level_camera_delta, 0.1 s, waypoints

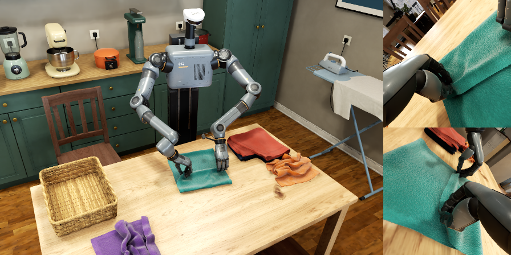R -9 1134 1360, 0 100 0, 98 1 19, 6, tips 17 36 123, 24 58 125, 6 60 126, -14 61 122. L 191 1133 1409, 0 100 -1, -23 1 97, 1, tips 17 -42 122, 25 -62 123, 6 -57 125, -14 -60 122. Base. Camera 1915, 2 53 85, 100 -3 0

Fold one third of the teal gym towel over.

R496500498500501500540t500479501i502519499m500518498r498516499 L500501501500500500540t499523502i502484502m500483500r499486499 B500500500
